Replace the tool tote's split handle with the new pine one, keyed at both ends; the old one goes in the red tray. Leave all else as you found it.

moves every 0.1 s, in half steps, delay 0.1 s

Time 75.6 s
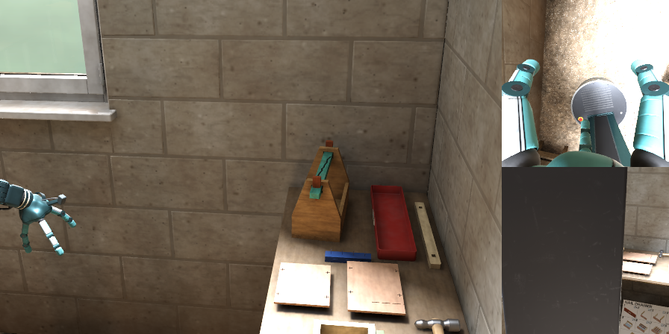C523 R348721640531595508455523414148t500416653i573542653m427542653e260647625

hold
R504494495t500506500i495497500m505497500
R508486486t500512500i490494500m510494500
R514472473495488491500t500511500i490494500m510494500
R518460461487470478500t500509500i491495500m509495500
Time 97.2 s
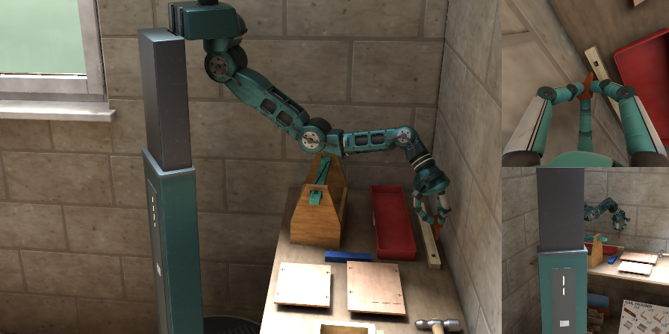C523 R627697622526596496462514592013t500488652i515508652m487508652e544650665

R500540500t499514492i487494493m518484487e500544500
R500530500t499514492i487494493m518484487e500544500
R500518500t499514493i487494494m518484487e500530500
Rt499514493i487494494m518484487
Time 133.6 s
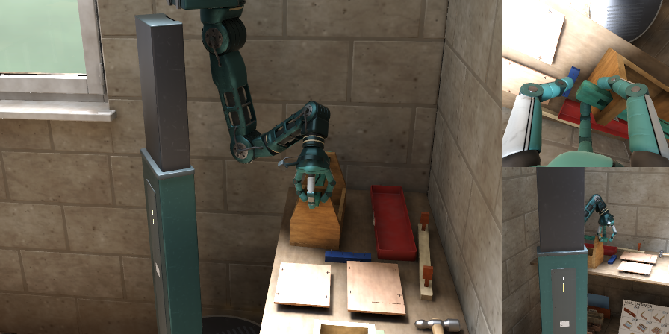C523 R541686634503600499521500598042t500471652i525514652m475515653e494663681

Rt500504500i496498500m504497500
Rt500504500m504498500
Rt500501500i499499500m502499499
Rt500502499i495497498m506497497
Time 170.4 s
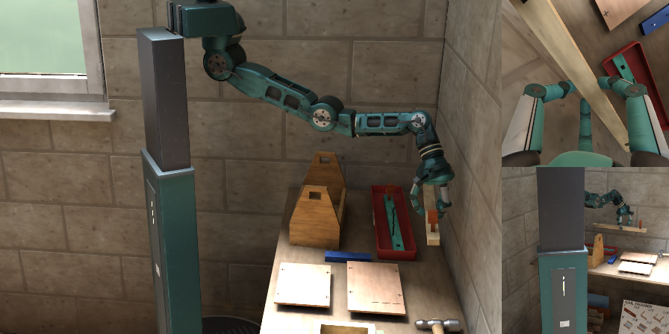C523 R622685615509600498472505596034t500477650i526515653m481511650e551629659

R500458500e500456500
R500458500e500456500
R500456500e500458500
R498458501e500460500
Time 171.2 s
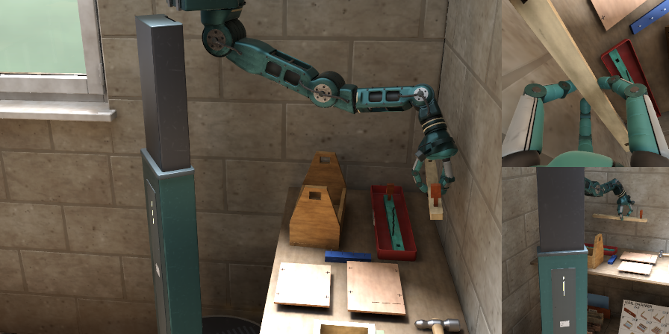C523 R622668615509600498472505596034t500477650i526515653m481511650e551611659

R500456500e500454500
R500464500e500454500
R498474501e500462500
R500482500e500476500
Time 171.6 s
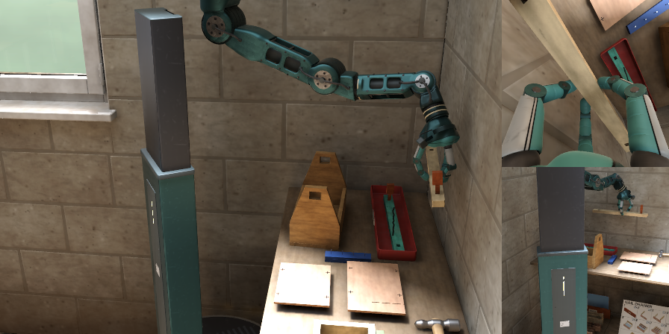C523 R622659615509600498472505596034t500477650i526515653m481511650e551601659

R500490500
R500496500
hold
hold
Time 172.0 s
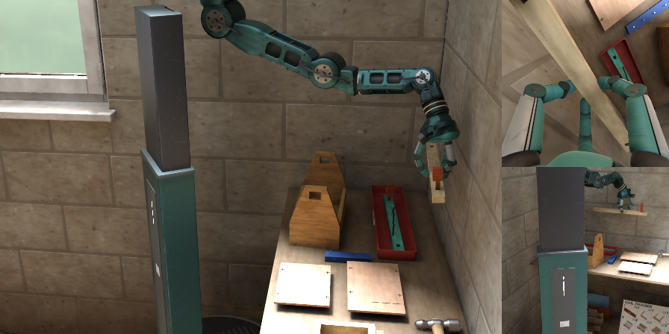C523 R622657615509600498472505596034t500477650i526515653m481511650e551599659

hold
R489498497
R474502492499500498500
R455510483495500496500
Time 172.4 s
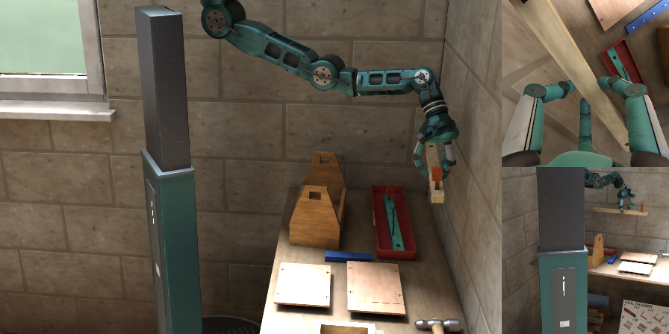C523 R621657614509600498472505596034t500477650i526515653m481511650e550600659

R438514479492500491500
R422518472490500487500
R409522466488500488500
R403524460488500491500
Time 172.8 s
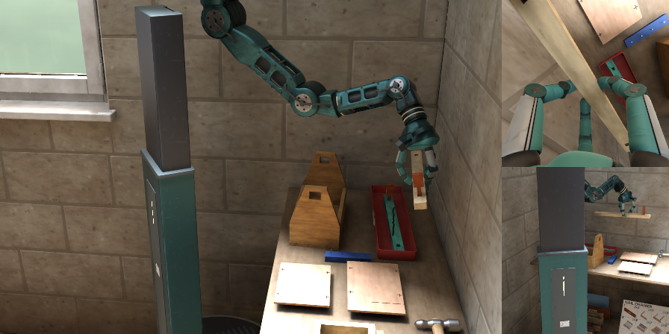C523 R607661609516598492472513595034t500477650i526515653m481511650e538619660

R403526456486500492500
R405526452487500494500
R406528449489500497500
R411528449493500500500
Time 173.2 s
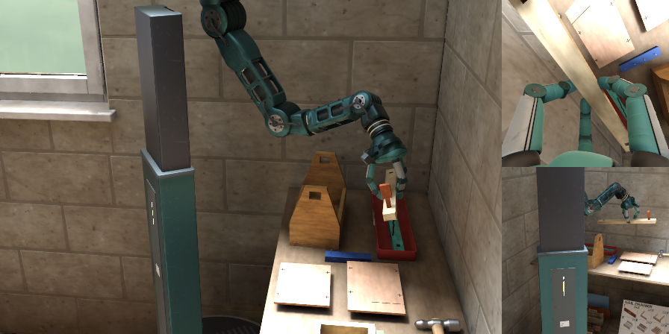C523 R587666600521596483473523594034t500477650i526515653m481511650e521635662

R411528446495502503500
R410528447497502507500
R409528450498500508500
R406530457503500510500
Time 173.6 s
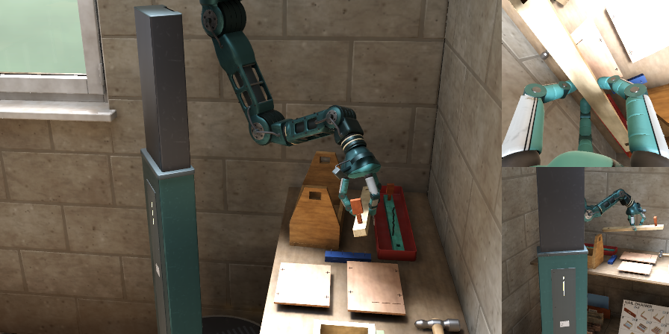C523 R568673588518596479473525593034t500477650i527515653m481511650e509641661

R403532463507500512500
R402532473512500512500
R402534485514500512500
R411532496516498511500
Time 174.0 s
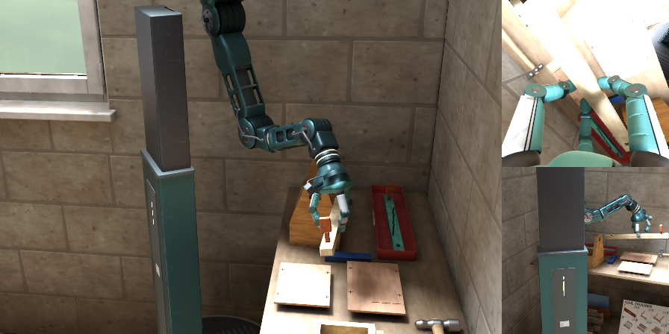C523 R551679582512598484472519594034t500477650i527515653m481511650e501643659

R427526502517498508500
R448518503515500505500
R467510504510500505500
R483506503507500503500
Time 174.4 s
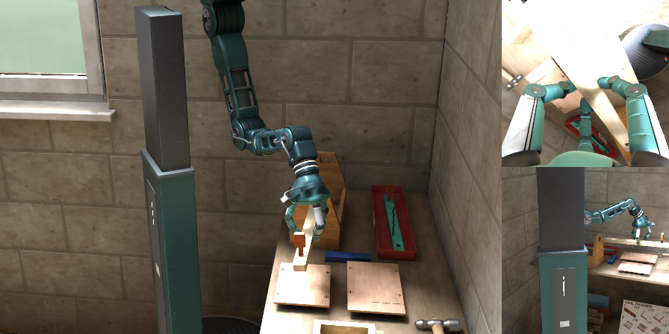C523 R534685582506600496470505595034t500477650i527515653m481511650e496644658

R492502502504500502500
hold
hold
R501500502
R502500508503502505500
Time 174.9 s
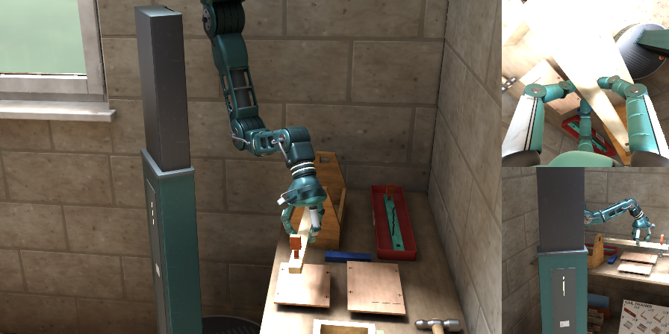C523 R532685582504600499470503595034t500477650i527515653m481511650e495644657

R505502516505502509500
R508500521503500510500
R507500524501500506500
R506500525
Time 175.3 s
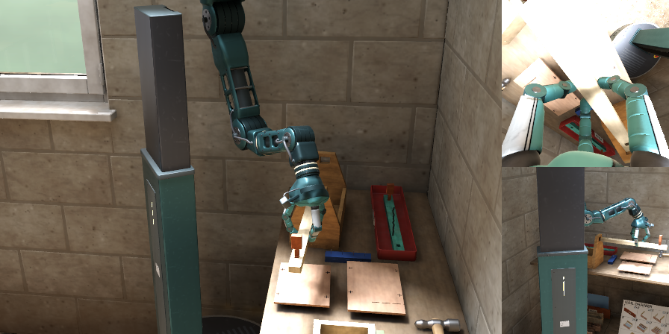C523 R533686585500600501470499596034t500477650i527515653m481511650e497643658

R503500524
R504498521
R503498517
R503500512
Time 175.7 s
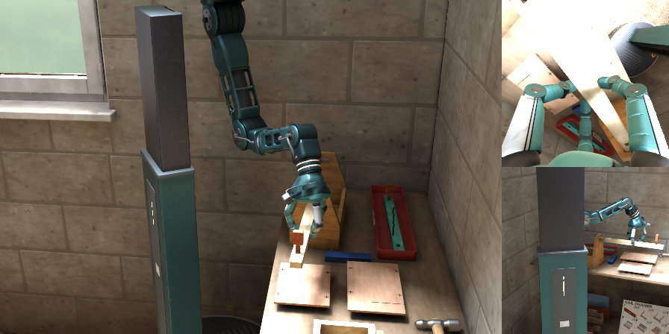C523 R534686590499600501471499596034t500477650i527515653m481511650e496645661

R502500508
hold
hold
hold
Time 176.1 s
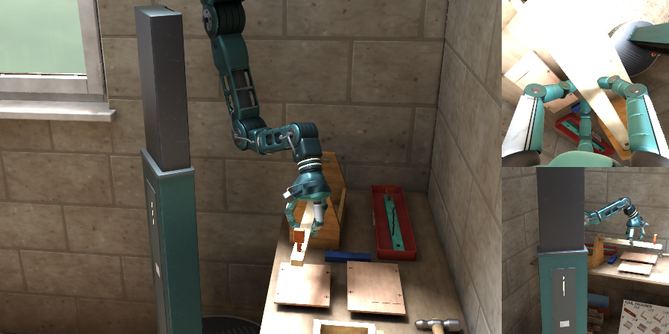C523 R535686592499600501471499596034t500477650i527515653m481511650e496645662

R502498511
R504498526
R509500546
R513500560
R513498567
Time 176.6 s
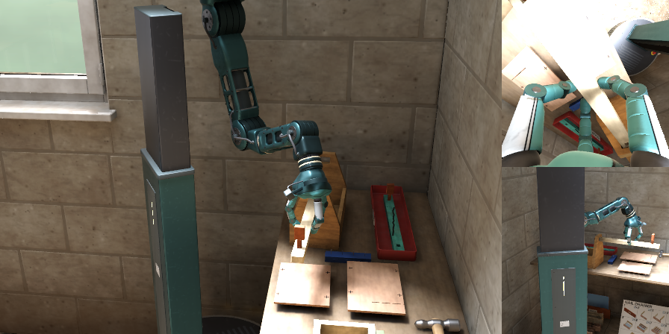C523 R536686596499600501471499596034t500477650i527515653m481511650e495647665

R512498570
R514500569503500501500
R515500568
R513502564504500500500
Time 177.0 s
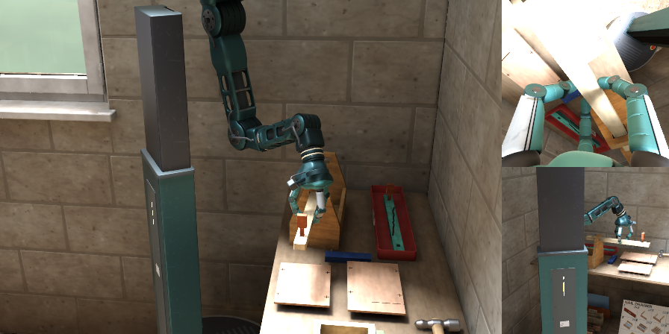C523 R538686611499600501471499596033t500477650i527515653m481511650e493649674

R513504560506500499500
R511506552511500498500
R510506543512500497500
R507504531512500497500
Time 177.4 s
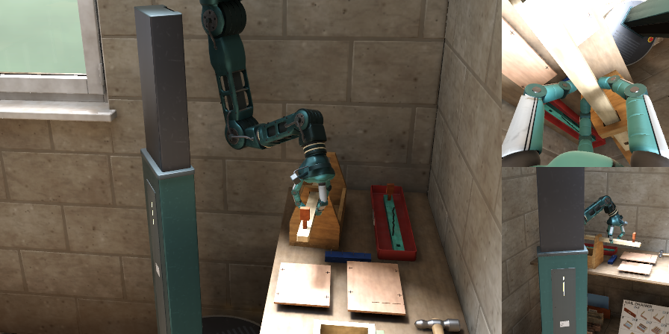C523 R541687623499600505471495596033t500477650i527515653m481511650e490651679

R503504517
R502502508504500500500t500500499i489493496m503498499
Rt500493501i497498498m495503501
R500498500t500489502i502501499m490506502
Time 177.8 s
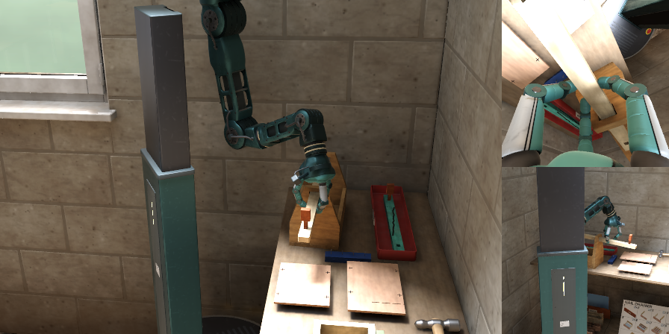C523 R542688628500599510471490595034t500477650i527515653m481511650e490651680

Rt500489502i503502499m489506502
Rt500492502m490506502
Rt500497501m496502501
Rt500500501
